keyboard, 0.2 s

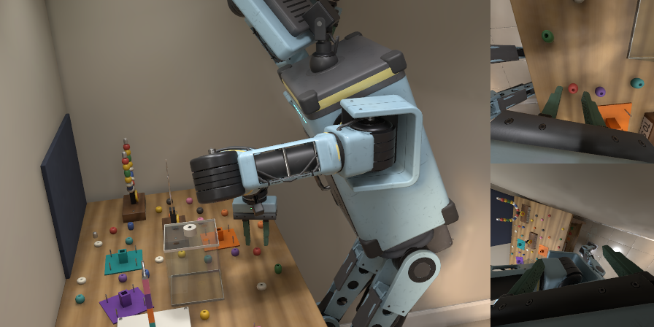R 196 282 1688, -35 94 -3, 71 28 64, 110. L -15 720 1242, 0 100 -1, -99 0 13, 37. Base. Camera 765, -2 37 93, 100 6 0

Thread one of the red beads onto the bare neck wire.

L> a1 f15 w1
